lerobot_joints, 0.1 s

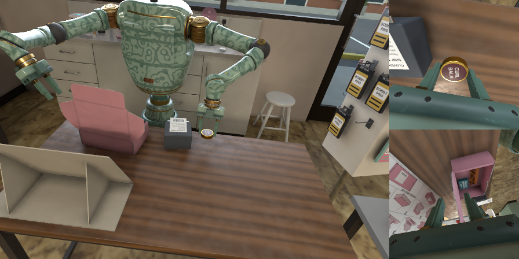R joints 85 27 -65 52 136 -106 -38, 619 -165 231, -4 57 -82, -100 -7 0, 40. L joints 77 81 -94 115 84 -70 67, 417 410 80, 24 2 -97, -10 99 -1, 55. Torso joints 338. Base. Camera 1264 559 686, -80 -20 -57, -29 95 8
{"right_j1.pos": 85.1, "right_j2.pos": 26.9, "right_j3.pos": -64.8, "right_j4.pos": 51.6, "right_j5.pos": 136.1, "right_j6.pos": -106.4, "right_j7.pos": -37.7, "right_grip.pos": 37, "left_j1.pos": 76.8, "left_j2.pos": 80.8, "left_j3.pos": -94.4, "left_j4.pos": 115.4, "left_j5.pos": 84.5, "left_j6.pos": -70.0, "left_j7.pos": 67.2, "left_grip.pos": 50, "t1.pos": 338.3, "forward.pos": 0.0, "left.pos": 0.0, "turn_left.pos": 0.0}

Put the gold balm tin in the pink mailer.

{"right_j1.pos": 85.2, "right_j2.pos": 26.8, "right_j3.pos": -64.8, "right_j4.pos": 51.3, "right_j5.pos": 136.2, "right_j6.pos": -106.6, "right_j7.pos": -37.7, "right_grip.pos": 37, "left_j1.pos": 84.8, "left_j2.pos": 76.1, "left_j3.pos": -97.0, "left_j4.pos": 119.3, "left_j5.pos": 88.5, "left_j6.pos": -78.6, "left_j7.pos": 76.9, "left_grip.pos": 45, "t1.pos": 337.4, "forward.pos": 0.1, "left.pos": 0.1, "turn_left.pos": 0.0}
